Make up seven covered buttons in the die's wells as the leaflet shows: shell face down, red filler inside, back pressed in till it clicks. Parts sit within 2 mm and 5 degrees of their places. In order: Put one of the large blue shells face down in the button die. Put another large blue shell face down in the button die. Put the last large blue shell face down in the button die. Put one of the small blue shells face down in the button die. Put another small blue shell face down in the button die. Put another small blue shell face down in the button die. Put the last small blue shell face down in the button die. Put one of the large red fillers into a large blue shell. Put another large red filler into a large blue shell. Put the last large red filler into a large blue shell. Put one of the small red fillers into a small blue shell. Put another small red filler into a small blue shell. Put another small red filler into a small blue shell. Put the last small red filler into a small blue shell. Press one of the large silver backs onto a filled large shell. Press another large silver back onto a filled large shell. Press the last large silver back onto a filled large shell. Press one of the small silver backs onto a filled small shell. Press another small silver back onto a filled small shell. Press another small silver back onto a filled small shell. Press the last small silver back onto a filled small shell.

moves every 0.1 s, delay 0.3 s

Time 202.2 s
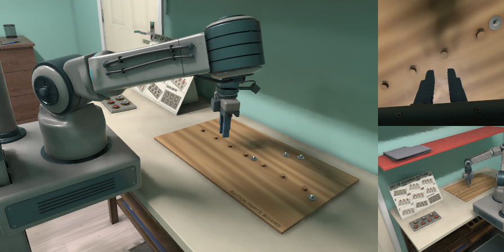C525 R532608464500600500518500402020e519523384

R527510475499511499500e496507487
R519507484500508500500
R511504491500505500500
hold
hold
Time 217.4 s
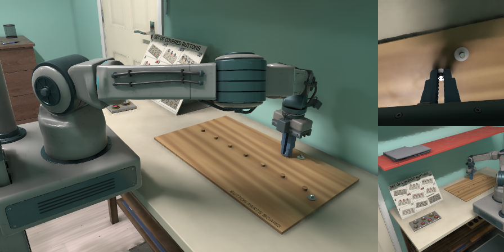C525 R578618452500600500549500413007e523539387

R495485504500499500500e499494499
R487481509500498500500e498490498
R475482517500496500500e498487500
R463485524500495500500e498485502
R455491530500494501500e500489507
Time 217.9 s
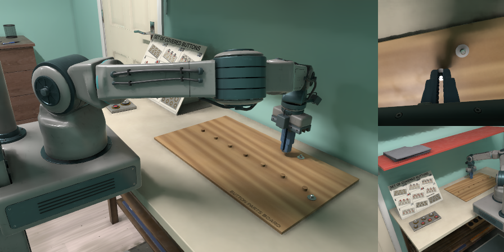C525 R576614453500600500550500413007e522537386

R452496533500494501500e501491510
R451500534500494501500e503495515
R450500534500494500500e503495517
R450500534500494500500e503495519
R450500534500494500500e504497523
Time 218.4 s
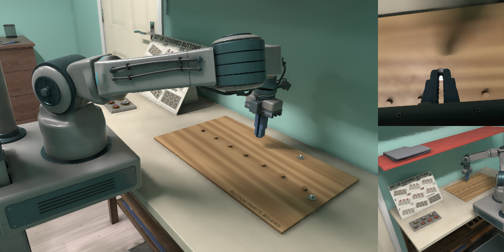C525 R556608467500600500558500418007e522531388

R451500534500494501500e504498527
R451500534500494501500e504499530
R450500534500494500500e503499532
R450500534500494500500e501497538
R450500534500494501500e500498539
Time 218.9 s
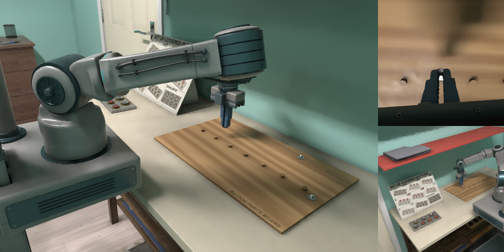C525 R533608484500600500565500424007e524529400

R450500534500494501500e499500540
R450500534500494500500e497501543
R451500534500494500500e494501546
R450500534501494500500e491502548
R450500534501494500500e489503547
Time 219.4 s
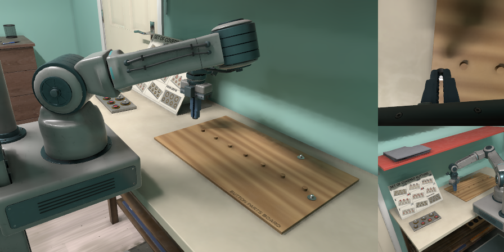C525 R506608504500600500574500432007e525528419

R450500534501494500500e486503548
R451500534500494501500e482502549
R451499534500494501500e479504549
R450499534500494500500e476504548
R450500534501494500500e473507548
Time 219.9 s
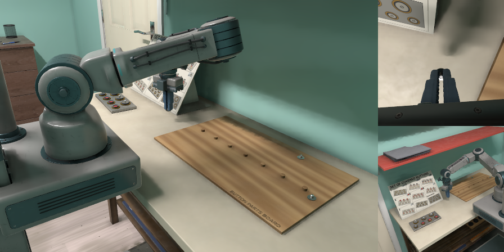C525 R480608522500600500580500441007e520529444

R450500534501493500500e470506546
R451499534501493500500e467505544
R450499534500494500500e464505542
R450500534500494500500e462507540
R450500534501494501500e459507538
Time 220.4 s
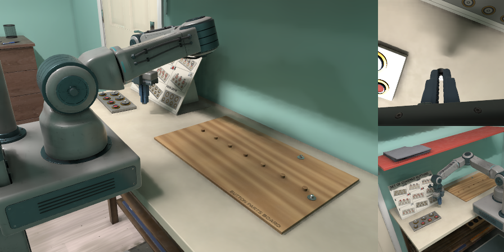C525 R455608540500600500587500450007e507531469

R451499534501494500500e457508535
R451500534501494500500e454510533
R452501533501494500500e452509530
R456502530501494500500e454509525
R464501525501495500500
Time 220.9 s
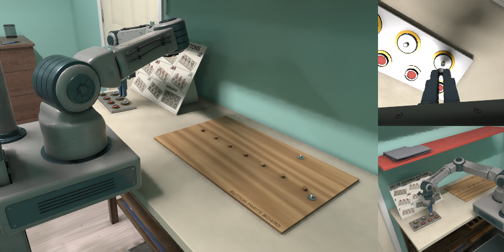C525 R430608558500600499592500460007e487535490

R473503518501496500500
R484505511
R494507505
R499506502500500501500
R501504500
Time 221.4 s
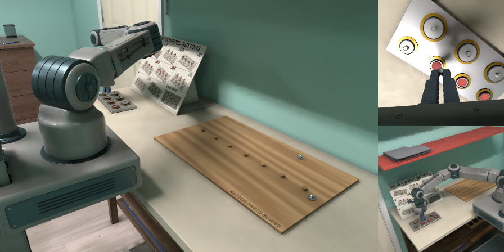C525 R411610572500600500595500468007e465539503

hold
hold
hold
R500504500
R500508501
R500509501
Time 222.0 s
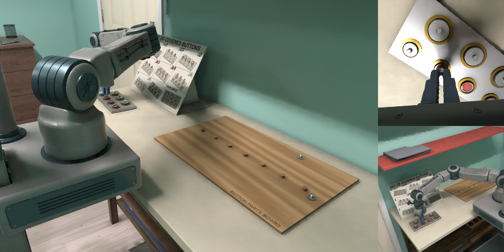C525 R411612573500600500595500468007e463540504

R500507500
R500506500
R500505500
hold
R500503500
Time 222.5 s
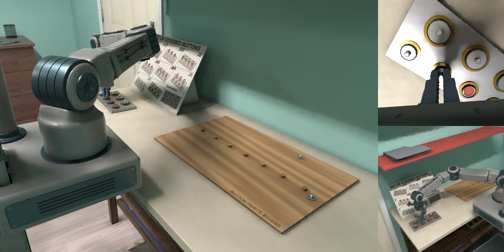C525 R411615573500600500595500468007e463542504

R500501500
R500498500e502502499
hold
R500498500
hold
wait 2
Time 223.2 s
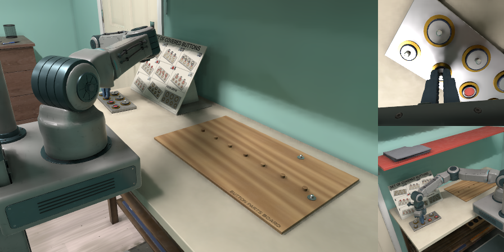C525 R411615573500600500595500468007e463543504

R500500500
R500501500
hold
R500502499
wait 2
R501501499
hold
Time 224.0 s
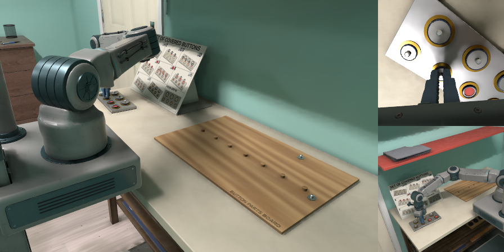C525 R411615573500600500595500468006e463543504

hold
R501500500
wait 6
R501500500500500499515
R501500500500500499514
R500500500500500500500
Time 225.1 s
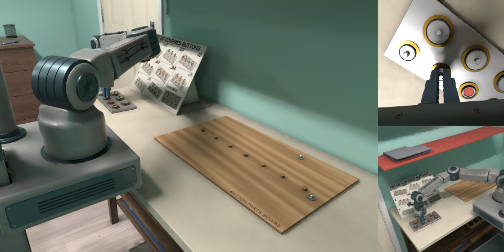C525 R411616573500600500595500468006e463543504

hold
R500496499
R500491499
R505486496
R515485490500502500500
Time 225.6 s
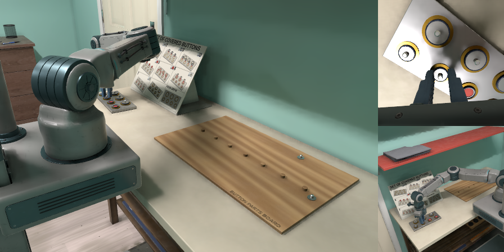C525 R411616573500600500595500468020e463543504

R527487482500504500500e532490486
R537491476500505500500e541492481
R543495471500505500500e545490476
R546498469500506500500e546490472
R547500468499506500500e545491468
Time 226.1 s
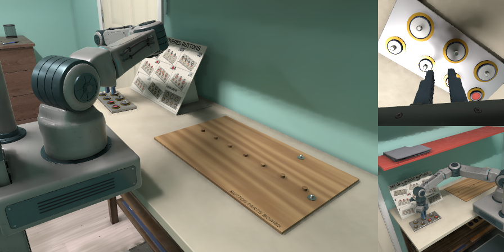C525 R418609567500600500594500465020e470538501

R548501468499506500500e542493467
R548500468499505500500e540495465
R548499468500505500500e538496463
R548500468500506500500e535495461
R547501468499506500500e532493459
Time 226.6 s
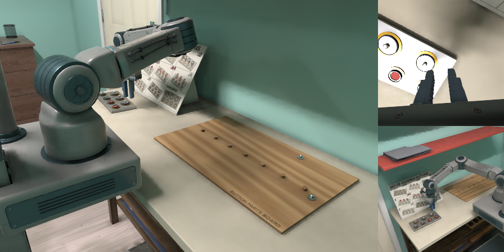C525 R442608551500600500590500455020e493533485

R547500468499506500500e529494458
R547500468499505500500e527497457
R548500468499505500500e524496456
R548500468499506500500e522496454
R547500468500506500500e518495455
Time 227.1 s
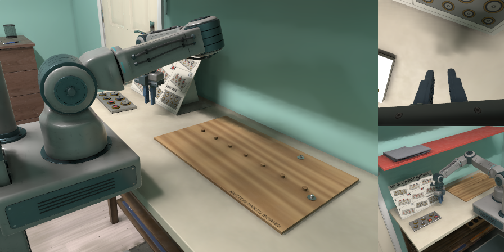C525 R466608534500600500585500447020e511531464

R547500468500506500500e516497454
R547500468500506499500e513498455
R547500468499506499500e511499456
R547500469499505500500e508499458
R548500469500505500500e506499457
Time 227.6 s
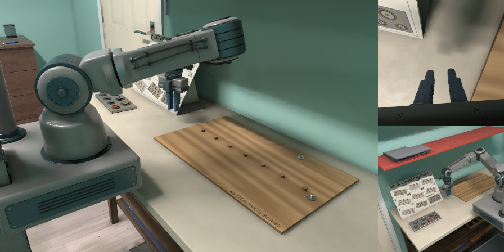C525 R490608517500600500579501438020e521529440

R548500468500506500500e504500458
R547500468500506500500e502500461
R547500468499506500500e500499465
R548500469499506499500e499501467
R547500468500505499500e498501469
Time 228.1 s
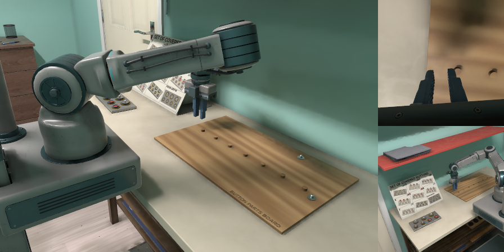C525 R514608500500600500572500431020e525528418

R547500469500505500500e498503471
R548499469500506500500e497502473
R548500469500506500500e497504477
R547500468500506500500e497505479
R547500468500506500500e498505484
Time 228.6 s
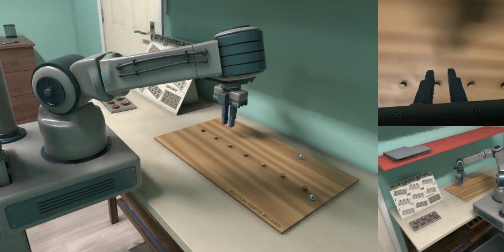C525 R538608483500600500565500424020e524529400

R547500468500506499500e498505486
R547500469500505499500e499506490
R547501469500505499500e500507494
R547504469500506499500e502510498
R544508471499506499500e502511501
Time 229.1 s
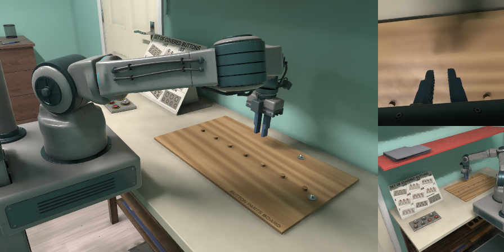C525 R562608466500600500556501417020e523532391

R539510474500506500500e503514503
R530510481500505500500
R520507487
R511504494499501499500
R504502498500501499500
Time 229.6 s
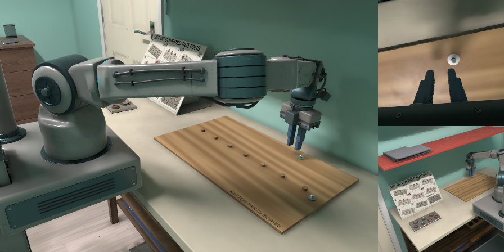C525 R584612450499600501548501412020e523537389

hold
hold
R500499500
hold
R500500500
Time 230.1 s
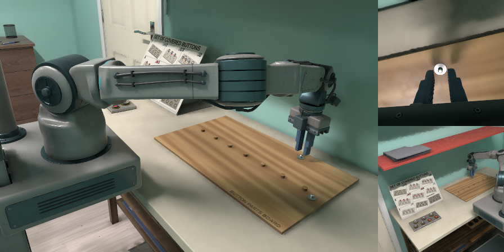C525 R588614448500600500546500411020e524539390

R500505500
R501509501
R501511501
R500509501
R500506500
hold
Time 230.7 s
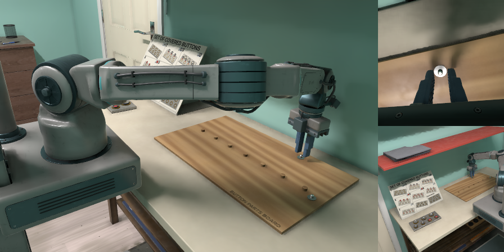C525 R588616448500600500546500411020e524540391

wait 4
R499500500
hold
hold
hold
R500500500500500500480
hold
hold
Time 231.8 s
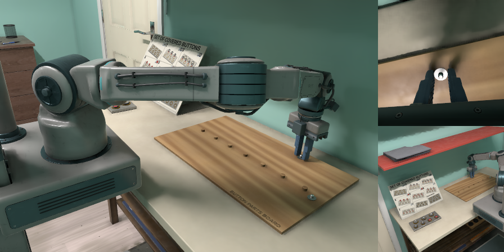C525 R588618448500600500546500411020e524541391

hold
R500496500
R499491500
R495485503500499500500e499493498
R486481508500498500500e498491495
R475481515500496500500
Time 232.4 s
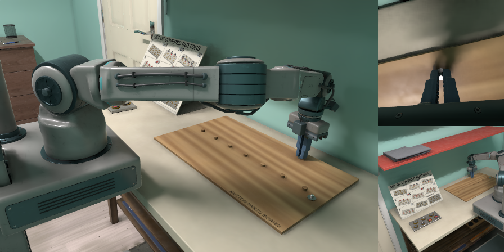C525 R588618448500600500546500411007e524541391

R463485522500495500500
R455491528499494500500e497487497
R451497530499493501500
R450500531500493501500
R449500531500494501500e500492507
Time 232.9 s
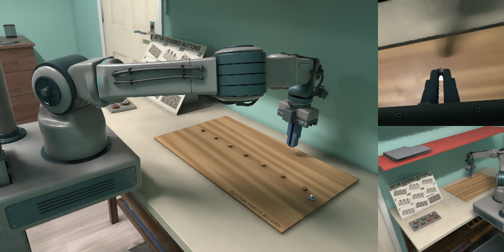C525 R579609454501600500550500413007e523535388

R449500531500494501500e502497511
R449500532500494501500e502496513
R449500532500494500500e503496519
R449500531500494500500e503496521
R450500531501493501500e503496524
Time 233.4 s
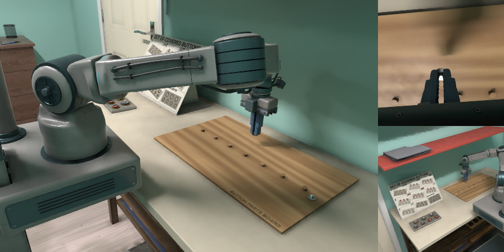C525 R554608471500600500560499420007e523531391

R450500531501493501500e503498528
R450500532500494500500e502497533
R449501531500494500500e501498536
R449500531500494501500e500498537
R450500531500493501500e499500539
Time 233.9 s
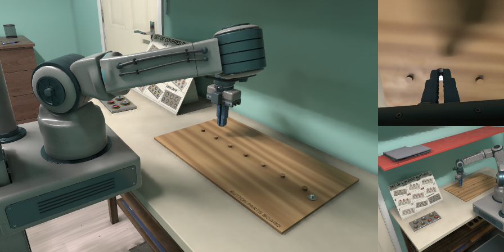C525 R528608488500600500569500427007e524528403

R450500532500493500500e497501543
R449500532500494500500e495502545
R449499531500494500500e492500546
R450500531501494501500e490502545
R450500531501494501500e487503546
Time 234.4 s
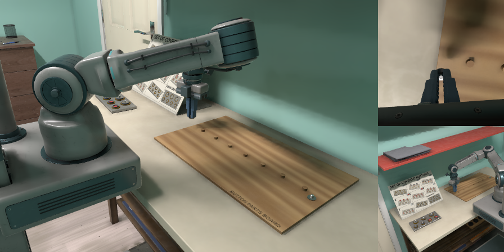C525 R502608504500600500576500436007e524528423

R450500531500493500500e484504548
R450499532500493500500e481504548
R449500532500494500500e477503548
R449500531501494500500e474504547
R449500531501494500500e471505546
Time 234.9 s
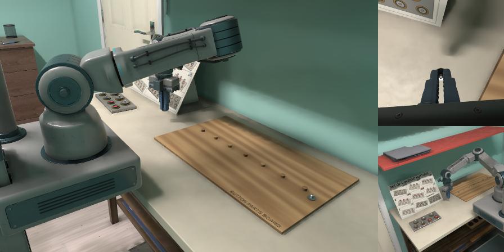C525 R479608520500600500582500443007e519529448

R450499531500493501500e469507544
R450499531500494501500e466506542
R449500532501494500500e463506540
R449500532501494500500e459506539
R452501530501493500500e460506534
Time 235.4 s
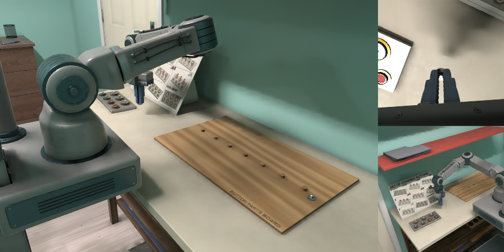C525 R451608538500600499589500454007e505531472

R456501527501493500500e461508530
R464502522501495500500e467507523
R473502517500496500500e474507517
R483504511
R493506505
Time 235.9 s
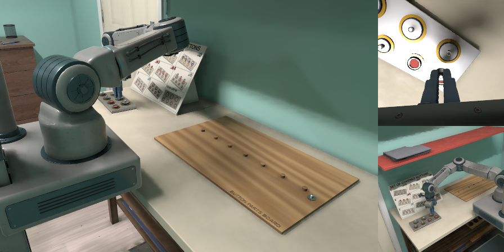C525 R426609554500600500594500465007e485534492

R499507501
hold
R500502499
hold
hold
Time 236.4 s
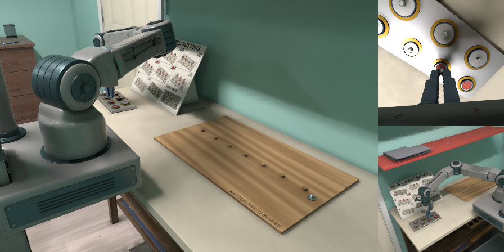C525 R418611560500600500595500468007e477537497

hold
R500505500
R499509501
R499510501
R500507500
R500505499
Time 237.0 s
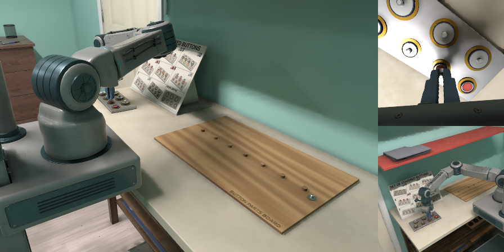C525 R418613560500600500595500468007e477538497

R500504500
hold
hold
R500500499
R500498499
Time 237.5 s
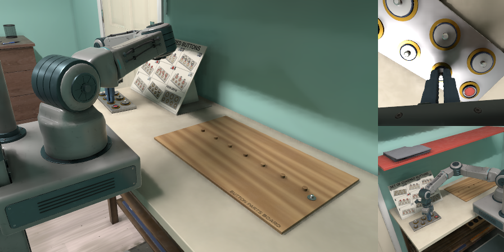C525 R418615560500600500595500468007e477539498

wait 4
R500500500
hold
hold
hold
R500501500500500500514
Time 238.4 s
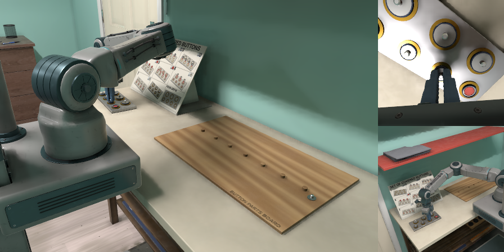C525 R418615560500600500595500468007e477539498

hold
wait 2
R500496500
R500491499e503499498
R505486495501501500500
R514486487500502500500
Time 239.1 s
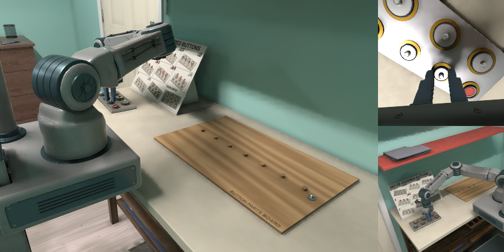C525 R418616560500600500595500468021e476539498

R525487477500504500500
R533491468500506500500e538489473
R539495462500507500500e542489467
R542498460499508500500e542490463
R543499459499508500500e541492460
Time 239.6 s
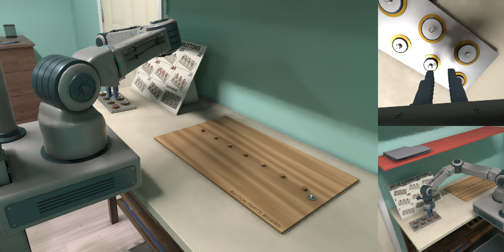C525 R423610555500600500594500465021e483535493

R543500458499507500500e539493457
R544500458499507500500e536491454
R543501459499508500500e533492452
R543501459500508500500e530493450
R543500459500507500500e527494447
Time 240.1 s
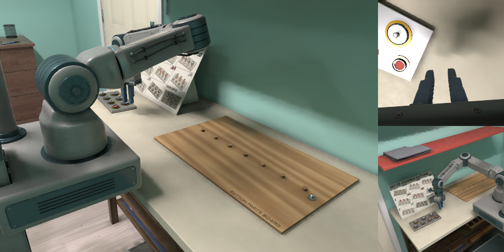C525 R444608534500600500588500453021e504530473

R543500459499507500500e524494445
R543500459499507500500e520493443
R543500459499507500500e516494442
R543500458499507500500e512495441
R543500458499508500500e508496440
